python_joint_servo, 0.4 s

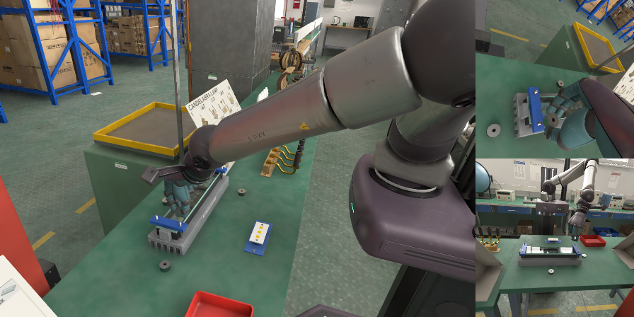R joints -73 58 -61 109 -142 -22 -143, 523 134 946, 0 0 -100, 81 -59 0, 17, tips 13 31 124, 24 62 125, 6 64 126, -10 43 55, -22 42 50. Torso joints 752. Base. Camera 258 587 1376, 24 -84 -49, -95 -30 4
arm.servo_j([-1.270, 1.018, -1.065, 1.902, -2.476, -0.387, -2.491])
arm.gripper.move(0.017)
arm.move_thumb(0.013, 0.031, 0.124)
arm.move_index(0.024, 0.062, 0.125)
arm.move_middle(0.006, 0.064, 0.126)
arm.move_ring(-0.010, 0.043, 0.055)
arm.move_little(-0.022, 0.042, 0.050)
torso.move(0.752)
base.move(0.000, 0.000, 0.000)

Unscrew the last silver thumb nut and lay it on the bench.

arm.servo_j([-1.363, 1.310, -1.285, 1.684, -2.466, -1.008, -1.829])
arm.gripper.move(0.002)
arm.move_thumb(0.015, 0.047, 0.119)
arm.move_index(0.022, 0.055, 0.123)
arm.move_middle(0.006, 0.053, 0.121)
arm.move_ring(-0.011, 0.042, 0.056)
arm.move_little(-0.021, 0.042, 0.050)
